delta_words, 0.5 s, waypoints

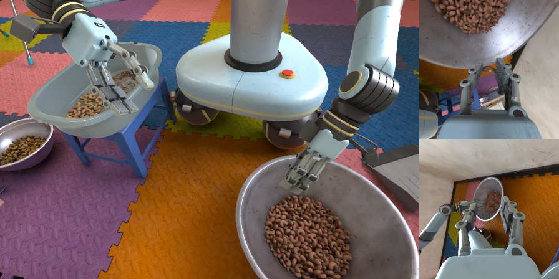R -130 216 291, 62 52 -59, -71 69 -14, 50. L 164 430 253, -44 85 -27, -22 -39 -89, 27. Camera 633, -3 74 67, 100 4 0

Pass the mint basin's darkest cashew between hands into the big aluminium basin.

R right 0 tipaway 0 L right 85 down 98 away 2 tipnear 5 ccw 8 tipright 16 close 3
